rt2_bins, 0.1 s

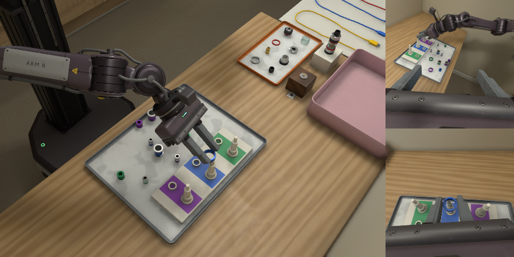R 753 -157 117, 77 4 -64, 5 -100 1, 28. L 536 185 316, 7 -89 -45, -96 -18 21, 110. Camera 952 -529 790, -32 49 -81, 81 59 4

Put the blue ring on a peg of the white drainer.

0 129 129 128 128 128 128 198 128 128 128 128 128 128 0
